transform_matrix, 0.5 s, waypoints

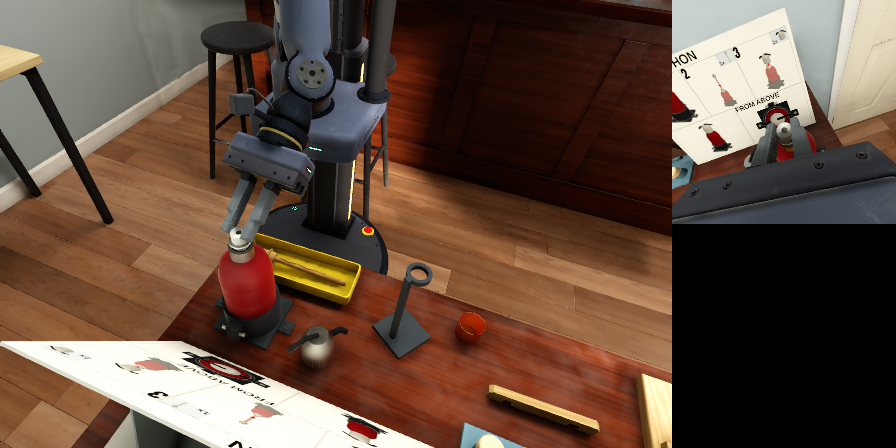R 596 160 210, 82 -8 -56, -10 -100 0, 21. Camera 893 398 590, -67 -23 -71, -36 93 4
matrix: 0.561 -0.095 0.822 0.596 -0.055 -0.995 -0.078 0.160 0.826 -0.002 -0.564 0.210; gripper: 0.021

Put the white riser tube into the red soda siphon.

matrix: 0.567 -0.096 0.818 0.596 -0.055 -0.995 -0.079 0.160 0.822 0.000 -0.570 0.200; gripper: 0.000
